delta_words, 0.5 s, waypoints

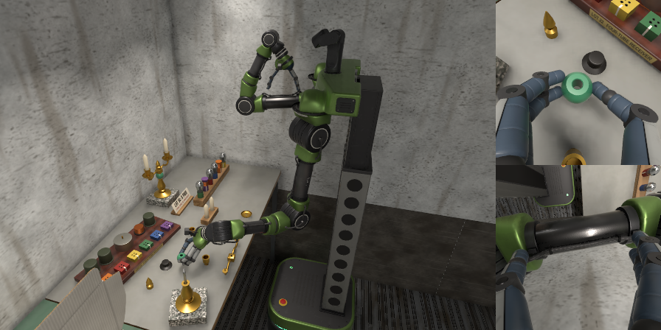R 172 465 1608, 0 100 0, -96 0 28, 126, tips 0 -75 146, 12 74 147, -12 74 147. L -274 986 993, -69 71 -17, -24 0 97, 33, tips 0 24 144, 12 -25 146, -12 -26 146. Base. Camera 1854, 0 49 87, 100 1 0

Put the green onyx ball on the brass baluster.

R right 0 L left 20 up 110 near 70 ccw 8 close 15t500486496i500509497m500512497 B500500500
